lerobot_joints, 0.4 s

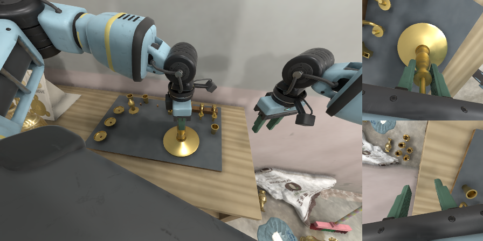R joints 121 22 -97 85 -83 87 -156, 542 -92 128, -1 0 -100, -63 78 0, 45. L joints 136 38 -112 115 -78 75 10, 440 160 130, 0 0 -100, -89 -46 0, 27. Torso joints 426. Base. Head 26 50. Camera 173 33 490, 58 28 -76, 43 -90 0
{"right_j1.pos": 121.0, "right_j2.pos": 22.2, "right_j3.pos": -96.6, "right_j4.pos": 85.2, "right_j5.pos": -83.3, "right_j6.pos": 86.7, "right_j7.pos": -156.4, "right_grip.pos": 41, "left_j1.pos": 136.0, "left_j2.pos": 38.3, "left_j3.pos": -112.3, "left_j4.pos": 115.4, "left_j5.pos": -78.2, "left_j6.pos": 75.3, "left_j7.pos": 9.9, "left_grip.pos": 24, "t1.pos": 425.6, "forward.pos": 0.0, "left.pos": 0.0, "turn_left.pos": 0.0, "pan.pos": 25.7, "tilt.pos": 49.8}

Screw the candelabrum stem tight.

{"right_j1.pos": 120.3, "right_j2.pos": 22.1, "right_j3.pos": -96.9, "right_j4.pos": 85.0, "right_j5.pos": -83.5, "right_j6.pos": 86.3, "right_j7.pos": -156.5, "right_grip.pos": 41, "left_j1.pos": 132.0, "left_j2.pos": 39.0, "left_j3.pos": -108.8, "left_j4.pos": 115.3, "left_j5.pos": -80.3, "left_j6.pos": 77.7, "left_j7.pos": -41.1, "left_grip.pos": 13, "t1.pos": 429.3, "forward.pos": 0.2, "left.pos": 0.0, "turn_left.pos": 0.0, "pan.pos": 25.7, "tilt.pos": 49.8}
